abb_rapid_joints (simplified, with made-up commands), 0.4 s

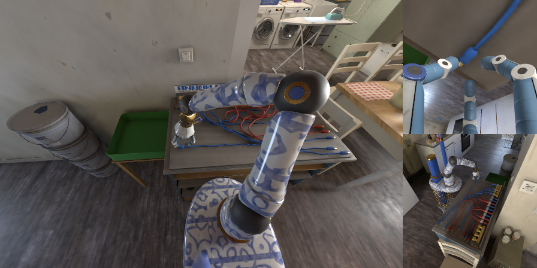R joints 34 33 74 119 -30 46 -134, 401 218 78, 1 22 -97, -99 -15 -4, 35, tips 0 -26 147, 22 13 146, -22 13 147. Torso joints 495. Base. Head -4 53. Camera 14 146 651, 60 -4 -80, -7 -100 0
MoveAbsJ [34.0,32.6,74.2,119.3,-29.7,46.1,-133.6], v10, fine, tool0;
g_MoveTo 35.4;
Set_thumb [0.0,-25.9,146.5];
Set_index [22.1,12.6,146.3];
Set_middle [-22.2,12.8,146.5];
Set_torso [495.2];
Set_base [0.0,0.0,0.0];
Set_head [-4.0,53.0];

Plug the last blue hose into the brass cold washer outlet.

MoveAbsJ [29.1,34.4,69.2,120.8,-32.9,42.0,-130.5], v80, fine, tool0;
g_MoveTo 35.2;
Set_thumb [0.0,-26.0,146.5];
Set_index [22.4,12.7,145.8];
Set_middle [-22.1,12.6,146.7];
